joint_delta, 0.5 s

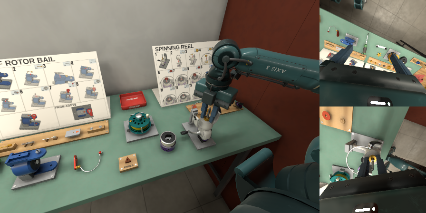R joints 112 85 -101 126 -82 98 114, 329 -354 126, 0 0 -100, -95 -30 0, 21. L joints -9 132 29 91 133 -102 20, 379 366 354, 0 0 -100, 0 100 0, 110. Torso joints 302. Base. Head -29 38. Camera 105 -41 442, 69 -38 -62, -48 -88 0

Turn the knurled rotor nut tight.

R503502498501499498511515 L500501500500500500500500 B500500500
